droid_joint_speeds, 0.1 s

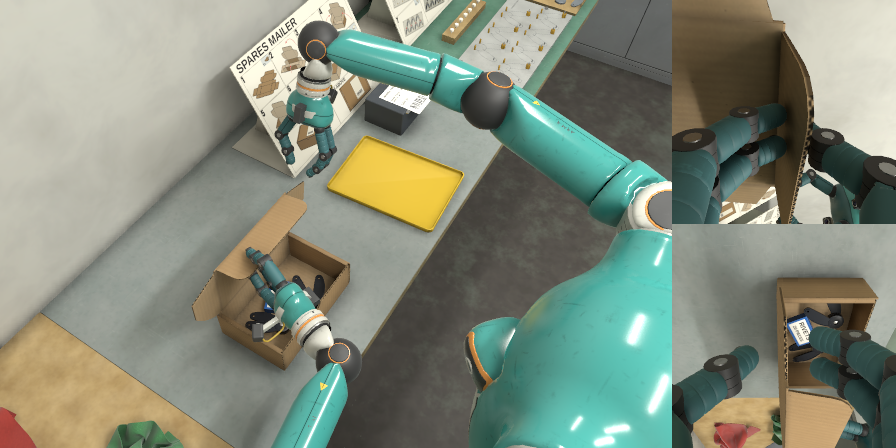R joints 100 38 -61 42 101 -94 -160, 628 -129 1040, -3 31 -95, -99 -13 -1, 33, tips 0 -26 145, 12 24 146, -12 25 147. L joints 54 50 -61 121 -33 -62 -91, 564 86 1019, 97 -26 4, -4 0 100, 3, tips 0 14 146, 12 -7 147, -12 -5 145. Torso joints 469. Base. Camera 96 469 1881, 37 -49 -79, -80 -60 -1

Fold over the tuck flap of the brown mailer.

[0.00, 0.00, 0.00, 0.01, 0.00, 0.00, 0.00, 0.74, 0.000, 0.000, 0.000, 0.000, 0.000, 0.000, 0.000, 0.000, 0.000, 0.53, 0.21, 0.29, 0.21, 1.90, -0.28, -0.31, 0.89, 0.000, 0.059, 0.001, 0.000, -0.066, -0.001, 0.000, -0.062, 0.004, -0.001, 0.000, 0.000, 0.00]
